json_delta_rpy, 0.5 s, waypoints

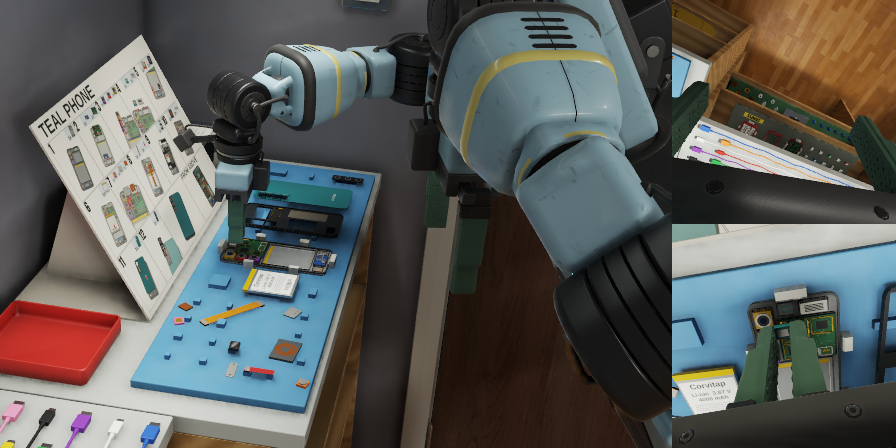R 503 -407 51, -1 1 -100, -19 -98 0, 11. L 331 157 335, 0 0 -100, 0 100 0, 110. Base. Camera 538 923 744, -12 -88 -45, -99 10 7

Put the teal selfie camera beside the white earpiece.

{"right": {"position": {"x": 7.3, "y": -5.2, "z": -9.0}, "rotation": {"roll": 0.0, "pitch": -0.5, "yaw": -4.3}, "grip": 0.08}, "left": {"position": {"x": -0.2, "y": 0.1, "z": 0.3}}}
